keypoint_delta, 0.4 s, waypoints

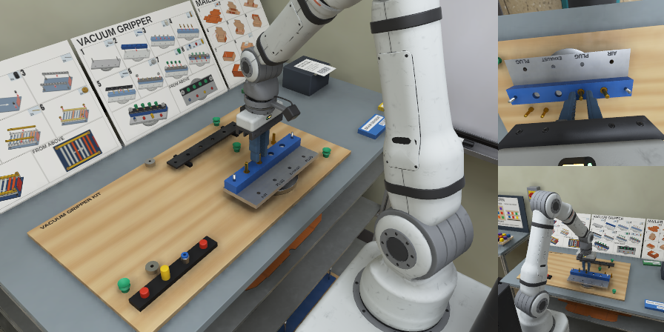R 26 591 834, 0 100 0, -63 0 -78, 18. Base. Camera 680, 0 60 80, 100 -1 0

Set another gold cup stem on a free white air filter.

R501480513503501503497501496 B500500500
